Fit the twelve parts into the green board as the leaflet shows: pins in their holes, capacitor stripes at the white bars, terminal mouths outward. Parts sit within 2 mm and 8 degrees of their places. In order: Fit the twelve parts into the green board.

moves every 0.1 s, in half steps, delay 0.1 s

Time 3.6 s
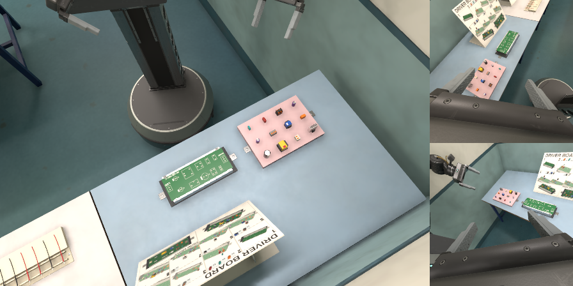C569 R419642399580556478468509406110e316560414 L526672402465567434429527565110e540597505

hold
R500496500 L500496500
R500486500e500486500 L500486500e500486500
R500472500e501472498 L500472500e500472500
R499460502e500460500 L500460500e500460500
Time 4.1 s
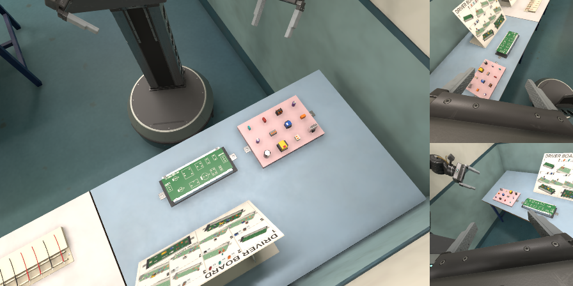C569 R419639399580556478468509406110e315559414 L526669402465567434429527565110e540596505

R499452502e497456505 L500452500e497456501
R500448500e496454507 L500448500e496454502
R500454500e498456503 L499452502e499456502
R500458500e500458500 L499456502e500458500
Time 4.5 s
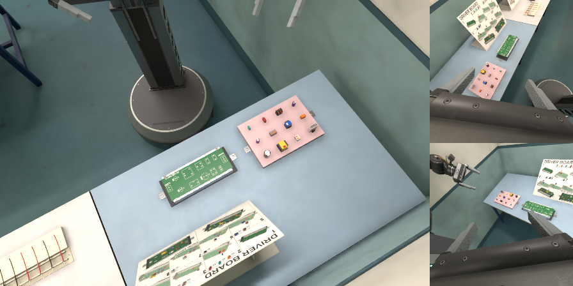C569 R419629399580556478468509406110e315550415 L526659402465567434429527565110e539587506

R500460500e498458499 L500460500e500458500
R500458500e498458499 L500460500e500458500
R498458499e500458500 L500458500e500458500
R498458499e500458500 L498458499e500460500
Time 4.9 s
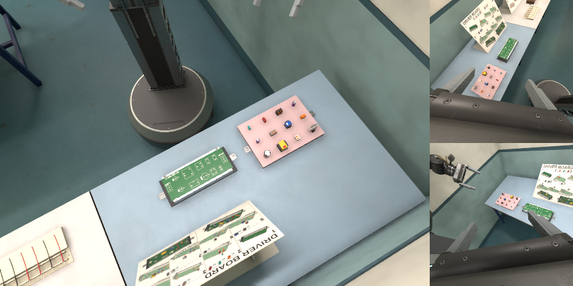C569 R419620399580556478468509406110e315541415 L526650402465567434429527565110e539578506

R499458502e500458500 L498456499e500458500
R500458500e500458500 L500458500e500458500
R500460500e501458498 L500460500e500458500
R500460500e501460498 L500460500e500460500
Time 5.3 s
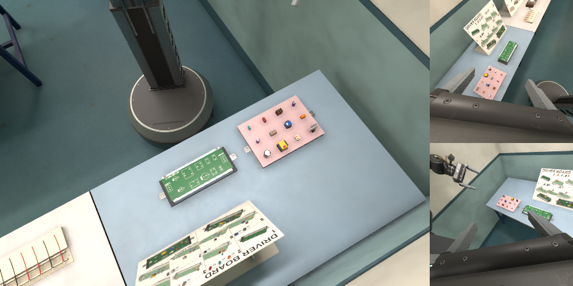C569 R419612399580556478468509406110e315532415 L526641402465567434429527565110e539569506

R500462500e502460497 L500462500e503460499
R500472500e506462490 L499472502e507464497
R500486500e506478490 L497486501
R500496500
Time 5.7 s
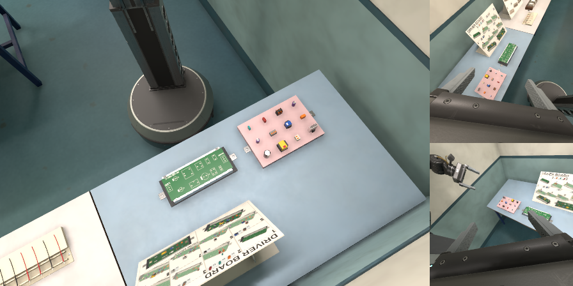C569 R419605399580556478468509406110e315524414 L526634402465567435429527565110e540560505

L501500498
hold
hold
hold
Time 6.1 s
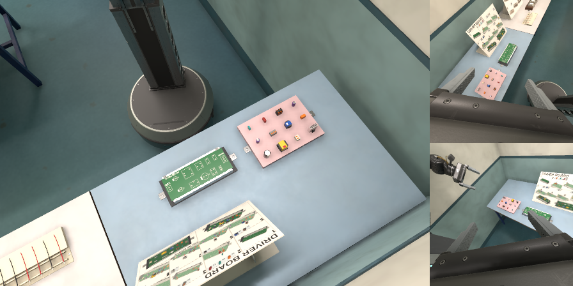C569 R419605399580556478468509406110e316523414 L526635402465567435429527565110e540560505

B500500498
B500500488
B500500471
Re519480531 L497498498 B500500455
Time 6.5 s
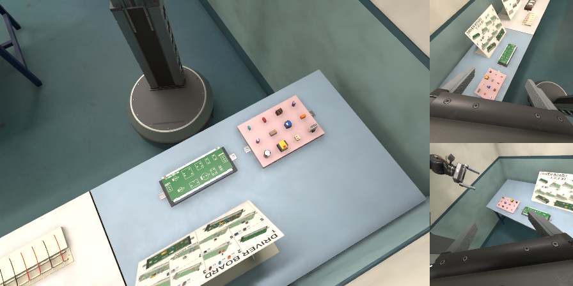C569 R417605398579556476465509407110e315523415 L524635399464567435431527567110e540560503

R495500497 B500500443
R494498499 L495498497 B500500437
B500500435
L498500499 B500500440
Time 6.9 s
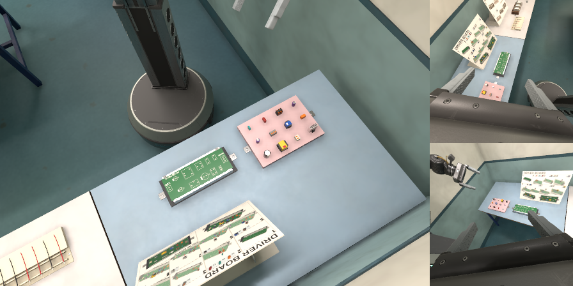C569 R402604396574556463450509414110e308521433 L507634378453567443444527578110e542560480

B500500449
R502500501 B500500464
B500500481
L504498505
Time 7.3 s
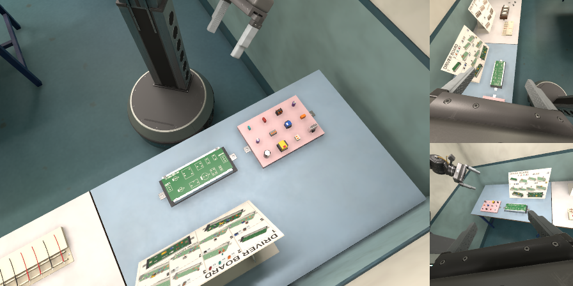C569 R389605396568556453438509422110e301521447 L492634363446567450455527585110e540560457

Re476518478 L507500504
R503500502 L503500502
R498500499
hold
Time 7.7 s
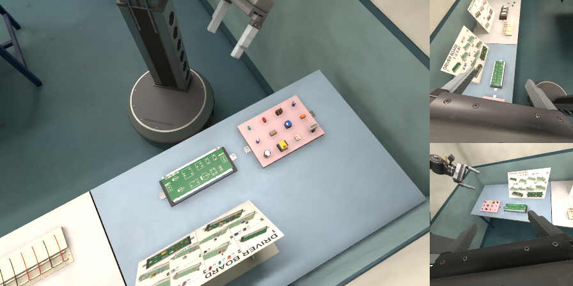C569 R390605397568556453438509422110e298523445 L492634364445567450455527585110e540560457

hold
hold
hold
hold
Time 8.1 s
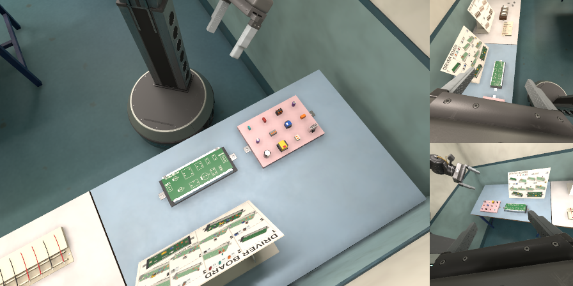C569 R390605397568556453438509422110e298523445 L492634364445567450455527585110e540560457

hold
hold
L500502496500498500500
L507510485502494501500
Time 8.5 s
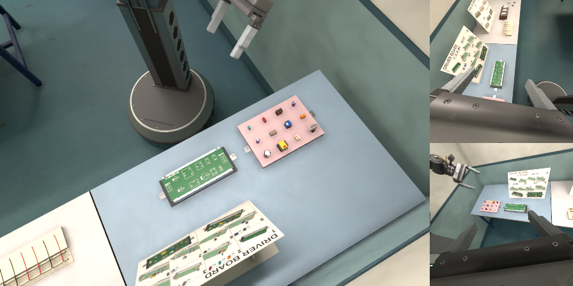C569 R390605397568556453438509422110e298523445 L492634364445567450455527585110e540560457

L515522472505486503500e503504469
L522534457507480507500e504504453
L528548444509472508500e507510440
L537564436511466509500e510522431
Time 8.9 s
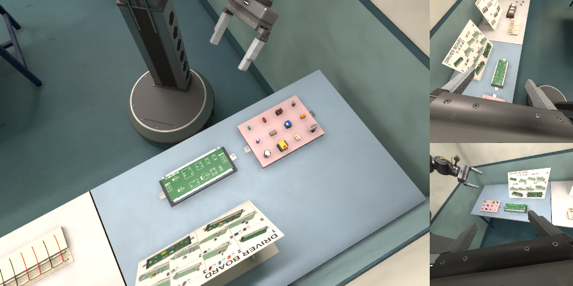C569 R390604397568556453438509422110e298523446 L496640357449567446445522580110e540561451

L546580434511460509500e511530426
L556596436511452512500e511542422
L568612444513446513500e511552422
L579626457514442511500e511564426
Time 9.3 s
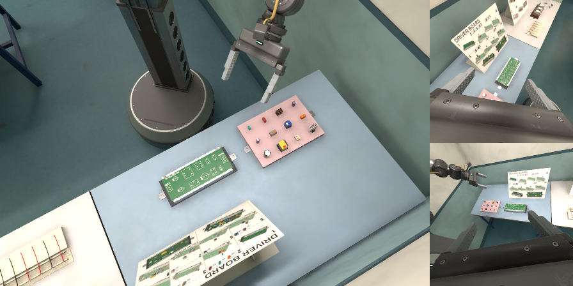C569 R390605397568556453438509422110e298523446 L506658343461569439421510561110e543567435

L587636474513438510500e510574438
L594642493511436509500e508582446
L601644516510436506500e508586460
L603638538507438504500e506584471
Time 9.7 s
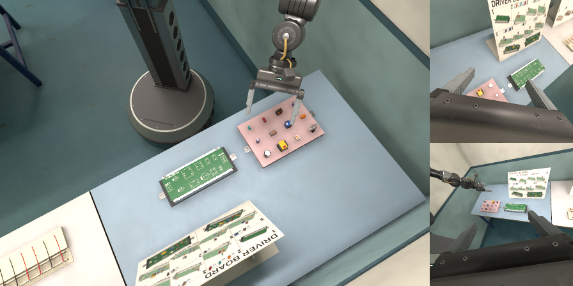C569 R390605397568556453438509422110e298523445 L525687339484573433402499522110e545582421

L605630558504438500500e506584483
L603616573503442499500e507582500
L596598581501448498500e507572511
L587584583502454497500e503562514
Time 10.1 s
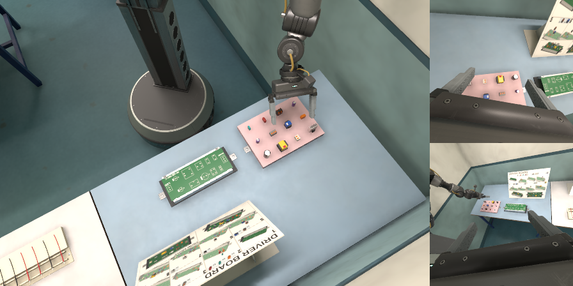C569 R390605397568556453438509422110e298523445 L547713351511575435402497479110e546600418

L571562575500462496500
L557544564499470494500
L539530548499480494500
L521514527499488497500
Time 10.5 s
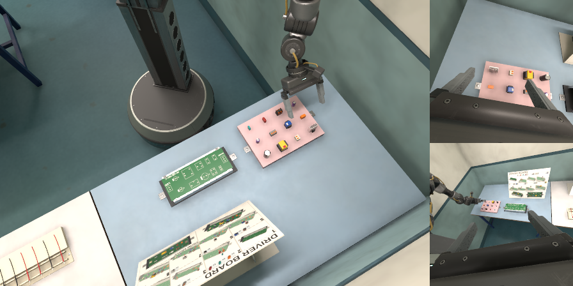C569 R390605397568556453438509422110e298523445 L561726366529574440411499455110e547611421

L507506511
hold
hold
hold
hold
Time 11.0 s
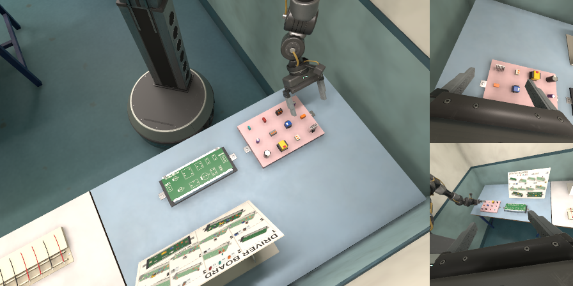C569 R390605397568556453438509422110e298523445 L562727368532574441412500452110e547613422

L502502501500500500460
L501506503500500500460
L501512503500500500460
L499516502501500498460
L499522502500500500460
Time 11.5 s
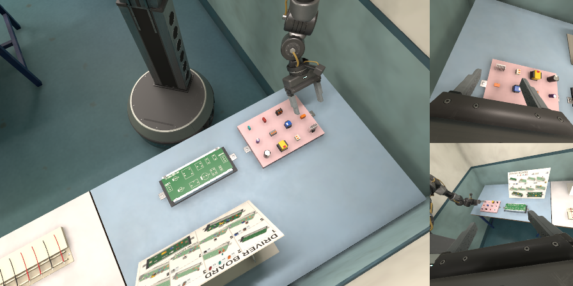C569 R390605397568556453438509422110e298523445 L563728369532574441412500452077e547614422

L500528500500500500469
L500532500
L499538502
L499542502
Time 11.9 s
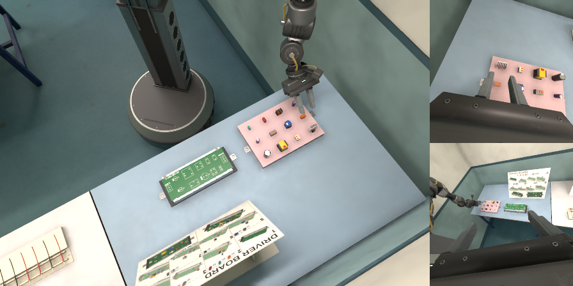C569 R390605397568556453438509422110e298523445 L563734369532574441412500452032e547620424

L500544500e493550522
L500544500
L501540503
L498528499
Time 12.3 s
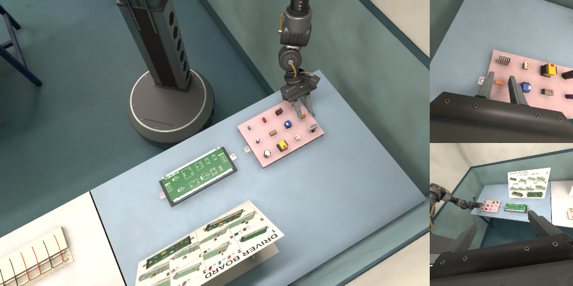C569 R390605397568556453438509422110e298523446 L563744369532574441412500452032e545631428

L500520500
L500510500
hold
L499500502
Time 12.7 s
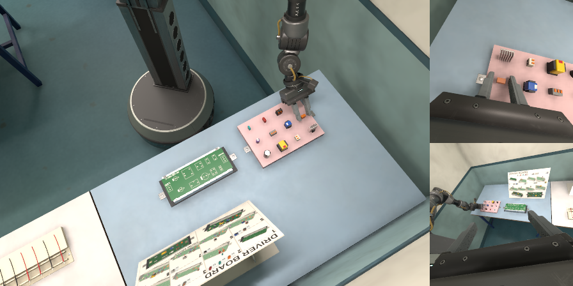C569 R390605397568556453438509422110e298523446 L563748369532574441412500452032e544636429

hold
hold
L500500500500500500468
hold
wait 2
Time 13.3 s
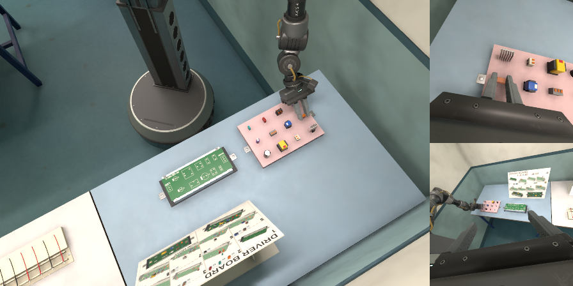C569 R390605397568556453438509422110e298523446 L563748369532574441412500452017e544636429

L500492500
L498480499
L492466497500504500500
L480454490500510500500
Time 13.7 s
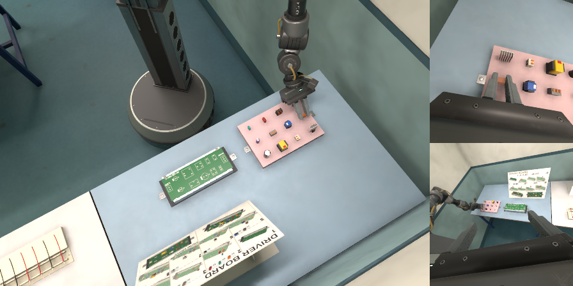C569 R390605397568556453438509422110e298523446 L562747369532574441412500452017e544634429

L464452482500520500500
L448462477500528500500
L437476473500534500500
L432488469500536500500
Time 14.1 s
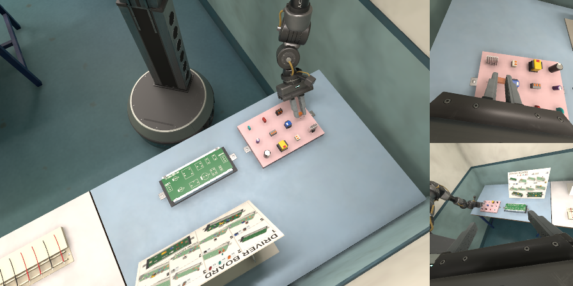C569 R390605397568556453438509422110e298523446 L555738366524574438407500464017e546625426

L430496468499538502500
L430498468499538502500
L429500467500538500500
L429500470500538500500
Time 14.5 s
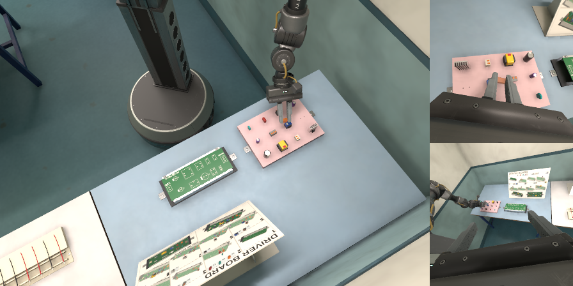C569 R390605397568556453438509422110e298523446 L541736359506574433400500491017e546625425

L427500469502538501500
L429498470502538501500
L429498470499538502500
L429500470499538502500
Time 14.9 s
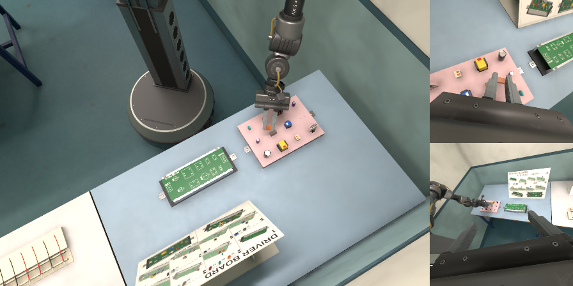C569 R390605397568556453438509422110e298523446 L526736352488575435402500519017e545628423

L429500470500538500500
L429498470500538500500
L431498471502538501500
L429500470502538501500
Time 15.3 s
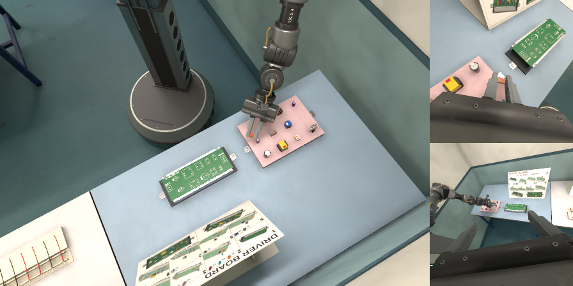C569 R390605397568556453438509422110e298523446 L511736346470574440411500545017e543632421

L429500470500538500500
L428500472500538500500
L431498471500538500500
L435500471500534500500
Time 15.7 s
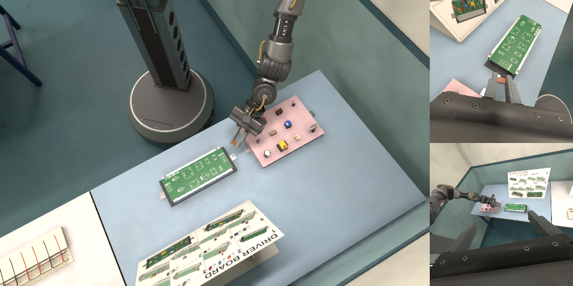C569 R390605397568556453438509422110e298523446 L496736339454574451427500568017e539638415

L440504475500532500500
L447506479501528498500
L457508482501524498500
L466514486500518500500
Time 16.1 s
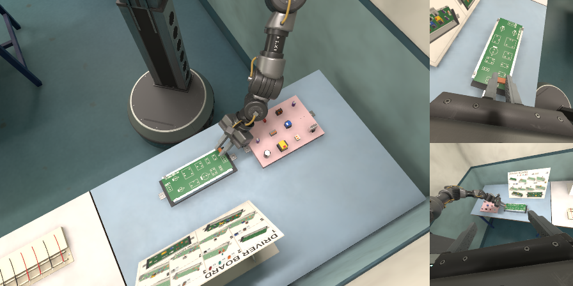C569 R390605397568556453438509422110e298523446 L483737334444574463445500583017e533643407

L479518492500512500500
L490520496
L498516499
hold
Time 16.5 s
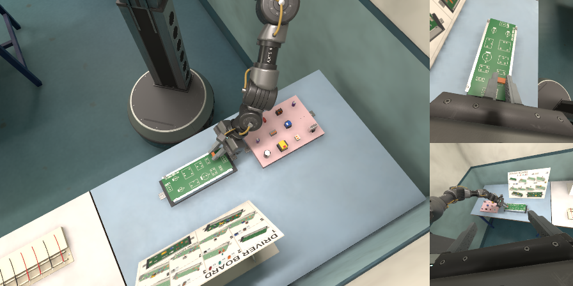C569 R390605397568556453438509422110e298523446 L478741332441574468453500588017e528647402

L502502501
hold
hold
L500502500
L500506500
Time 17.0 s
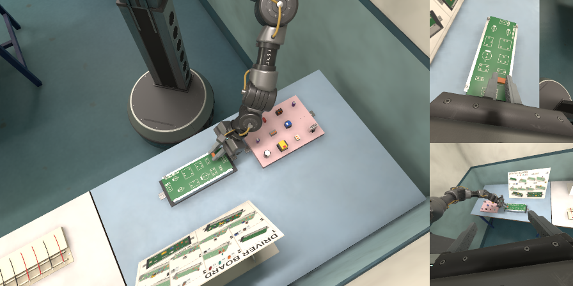C569 R390605397568556453438509422110e298523446 L478742332441574468453500588017e527648402

L500508500
L500506500
L500506500
L500506500
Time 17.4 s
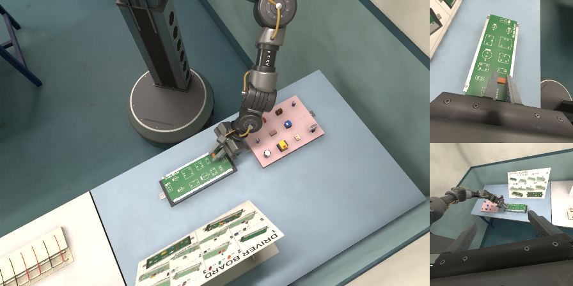C569 R390605397568556453438509422110e298523446 L478743332441574468453500588017e526649402

L500504500
L500504500
hold
hold
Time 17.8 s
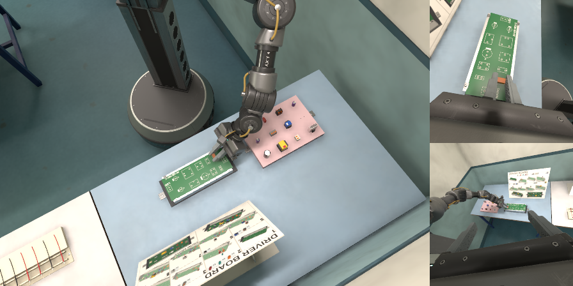C569 R390605397568556453438509422110e298523446 L478744332441574468453500588017e526650401

hold
L499502502
L499504502500500500510
L500502500500500500506
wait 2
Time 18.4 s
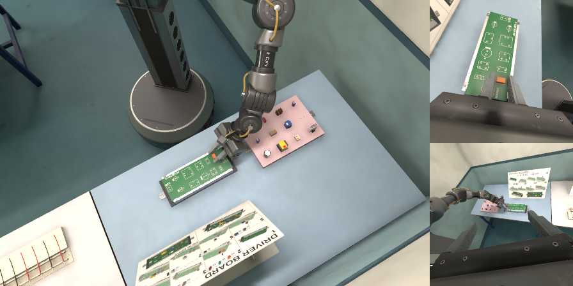C569 R390605397568556453438509422110e298523446 L478745332441574468453500588023e526650401

L500498500
L502480504500496500500
L507464507500492500500
L521468515500480500500
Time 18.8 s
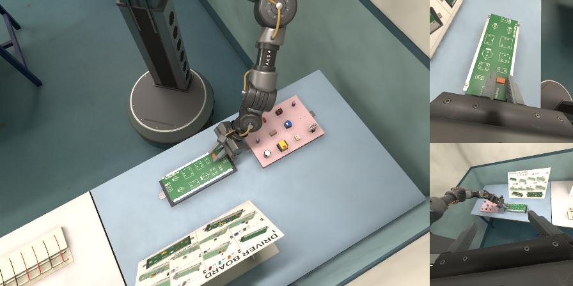C569 R390605396568556453438509422110e298523446 L479742332442574467451500587023e527649402

L535480524500468500500
L540490530500462500500
L543494529500460500500
L541498528500462500500
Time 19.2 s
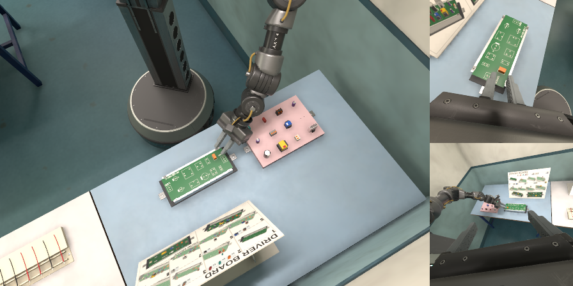C569 R390605397568556453438509422110e298523446 L486738337451575455432500574023e535643411

L540500527500462500500
L540500530500460500500
L540500530500460500500
L542500531500462500500
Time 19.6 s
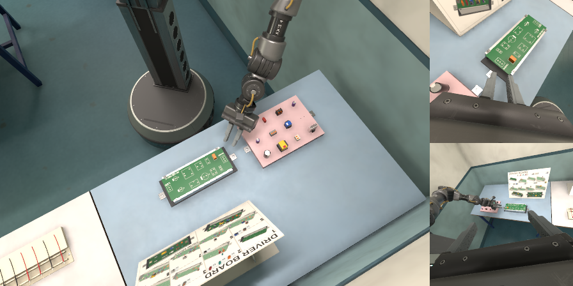C569 R390605397568556453438509422110e298523446 L495738343466575443414500551023e540639418

L542500531500462500500
L541500528500462500500
L540502530500460500500
L543502529501460498500
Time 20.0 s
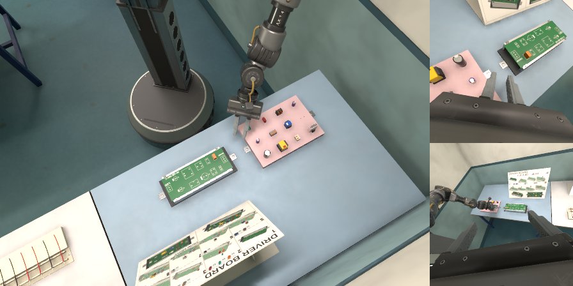C569 R390605397568556453438509422110e298523446 L504738350483575436403500526023e542636422

L542500531501462498500
L540500530500462500500
L542500531500460500500
L542502531500460500500
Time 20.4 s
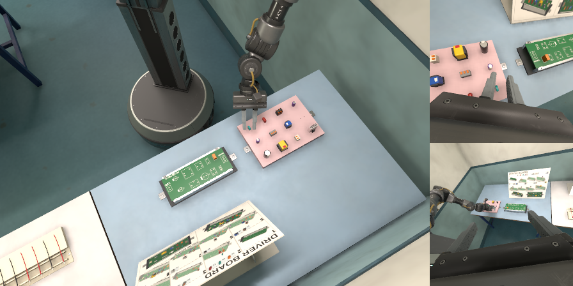C569 R390605397568556453438509422110e298523446 L512738356502576435400500497023e543635425

L543502529501462498500
L540506530501464498500
L537510528500464500500
L534516526500466500500
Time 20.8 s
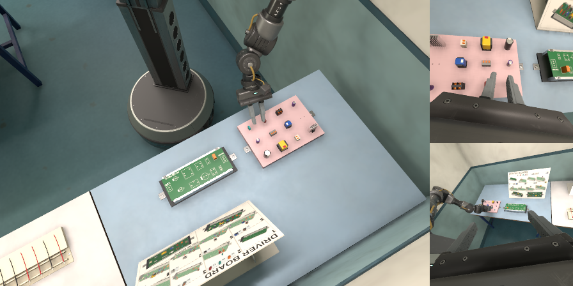C569 R390605397568556453438509422110e298523446 L521739363520576438405500470023e544635427

L528518522500474500500
L520528517500482500500
L511534509501488498500
L505532503
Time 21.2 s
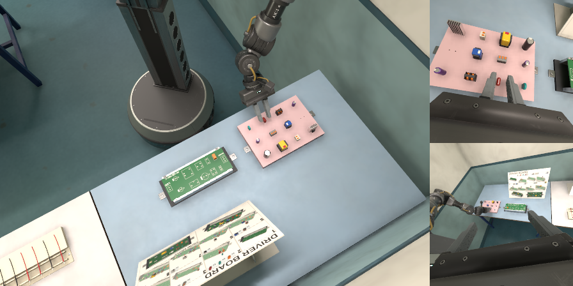C569 R390605397568556453438509422110e298523446 L527744367530576442411500454023e543639429

L502524501
L499514502
hold
hold
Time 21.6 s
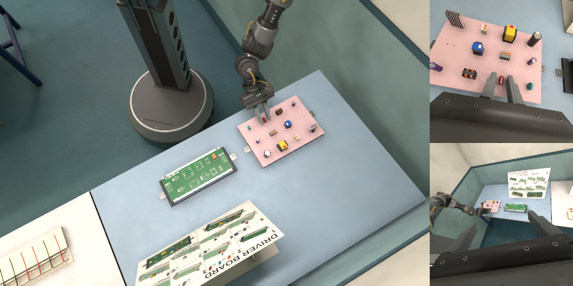C569 R390605397568556453438509422110e298523446 L527748367531576443412500452023e541644431

L500500500500500500477
hold
hold
hold
hold
